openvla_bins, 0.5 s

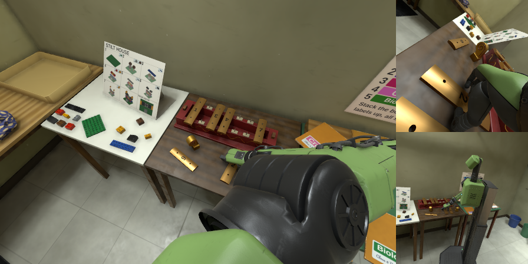R 158 152 823, 7 45 89, -86 -42 28, 31, tips 17 15 107, 16 79 108, 6 43 74, -10 40 66. Base. Head -46 53. Camera 747, 0 -61 -80

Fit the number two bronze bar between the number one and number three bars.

129 128 128 128 129 127 81 128 128 128 128 128 128 128 128 128 128 128 128 128 128 128 128 128
